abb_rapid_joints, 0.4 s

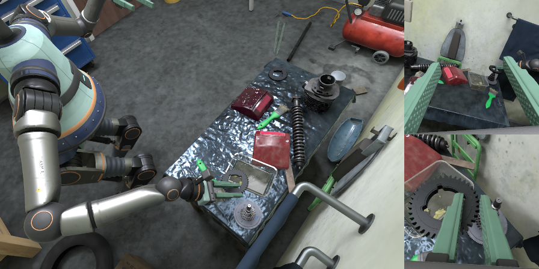R joints -47 72 29 99 -139 23 40, 452 -585 160, 78 -21 -58, -26 -96 0, 20. L joints 31 41 -11 125 -87 52 3, 442 82 443, 41 -91 -7, -83 -41 39, 80. Torso joints 224. Camera 329 -799 905, 13 52 -85, 90 -42 -12
T_ROB_R: MoveAbsJ [-47.1,72.2,28.8,98.6,-138.5,22.9,39.7], vmax, fine, tool0;
T_ROB_R: g_MoveTo 20.3;
T_ROB_L: MoveAbsJ [30.9,40.6,-11.1,125.0,-87.0,52.1,2.8], vmax, fine, tool0;
T_ROB_L: g_MoveTo 80.0;
Set_torso [223.7];

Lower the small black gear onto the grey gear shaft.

T_ROB_R: MoveAbsJ [-45.7,73.3,28.7,88.0,-132.1,20.7,36.2], vmax, fine, tool0;
T_ROB_R: g_MoveTo 0.4;
T_ROB_L: MoveAbsJ [30.9,40.7,-11.1,125.0,-86.9,52.1,2.9], vmax, fine, tool0;
